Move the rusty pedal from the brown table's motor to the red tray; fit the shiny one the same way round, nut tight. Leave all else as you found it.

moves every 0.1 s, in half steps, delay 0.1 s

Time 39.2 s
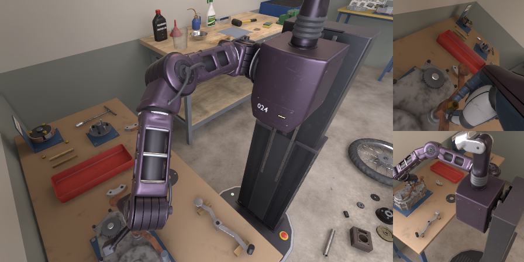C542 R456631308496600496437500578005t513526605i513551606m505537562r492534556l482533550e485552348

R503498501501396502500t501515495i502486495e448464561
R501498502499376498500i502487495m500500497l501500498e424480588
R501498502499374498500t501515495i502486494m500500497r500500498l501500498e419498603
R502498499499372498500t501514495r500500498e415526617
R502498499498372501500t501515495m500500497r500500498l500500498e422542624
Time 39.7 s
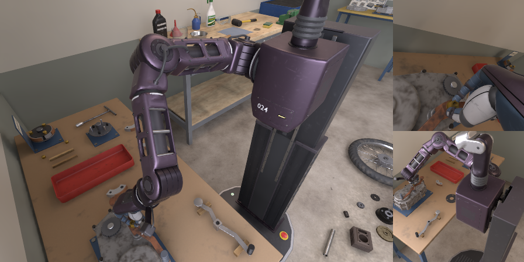C542 R456631308500600495401500512002t513529604i513549605m505537559r492534553l483533547e473548362

R502498499498372501500e436548621
R500498500498376501500m500500497r500500498l500500498
R502498499500384500500
R502498499499396498500
R501496497497426499500m500501498r500501498l500501499e498486520
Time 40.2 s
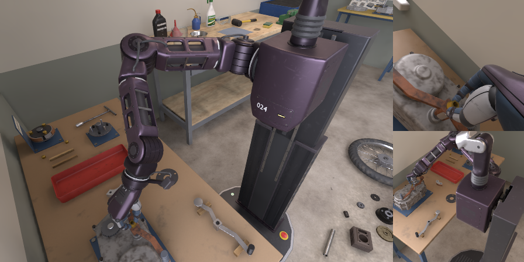C542 R456631308504600498438501421001t513529604i513550605m505537555r492534550l482533545e461554386

Rt501510497i502489497e496504514
R503498501500520500500t501504499i501496499m500499500r499500500l501500500e491534517
R503500501502564499500t500499500i500502500m500499501r500499501l500499501e491552512
R502498499500596500500t500497500i499503500
R502498499498616501500t500496500i499504500
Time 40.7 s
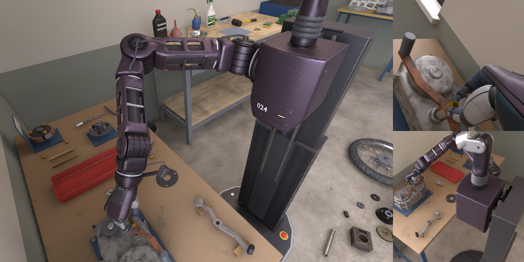C542 R456631308505600498451501413003t512528604i513551605m506537554r492534549l483533544e459557390

R503498501499624503500t501497500e524502421
R504500500501628502500i500501500e541474395
R504500500501628502500t500498500m500500503r500500502l500500501e559450380
R504498500502630503500i500501500m500500504l500500503e577450374
R501496502504630502500t500505500i501495500m500500508r499500506l500500505e584466382
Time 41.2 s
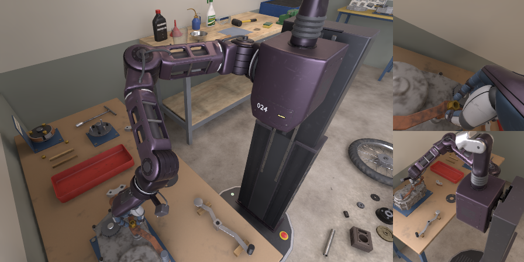C542 R456631308502600494400502492008t513524605i513554605m506537555r492533550l482533545e466556372

R502496503504630502500e593484385
R504496500501612502500i500495500e590494404
R505494497499572503500t500502500e563500438
R502494496499534503500t501507498i500494498m500500499
Rt501508497i501491497m500500498r500501498l501500498
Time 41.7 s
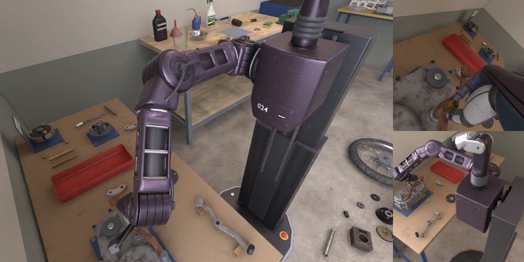C542 R456631308497600496433501575004t512528605i513552606m506537562r491533555l482533550e485552349

R501498502501482502500t501510497i502488496m500500497r500500497
R501498502500436500500t501511497m500500497e471470533
R501498502500396500500t501512496i502488496m500500497r500500498l501500498e446464562
R501498502500378500500t501513496i502487496m500500497r500500498e424482588
R500498500500372500500t501514495i502486495r500500498l500500498e417502604
